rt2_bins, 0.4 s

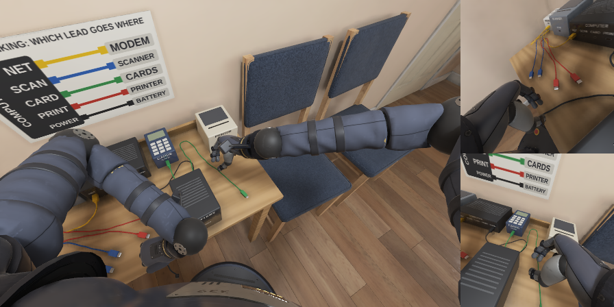R 451 99 161, -22 35 -91, 84 54 0, 20, tips 15 29 124, 24 64 125, 7 65 126, -10 40 66, -21 39 60. L 202 220 58, 13 6 -99, 42 -91 0, 20, tips 15 -29 124, 23 -64 126, 6 -64 125, -10 -40 66, -21 -39 59. Base. Head 9 54. Camera 122 10 685, 57 9 -81, 15 -99 0

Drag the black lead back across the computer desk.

0 128 128 128 128 128 128 201 128 128 128 128 128 128 128 128 128 128 128 128 128 128 128 130 131 108 128 128 118 216 128 127 128 128 128 128 128 128 128 128 128 129 128 128 128 128 128 128 128 128
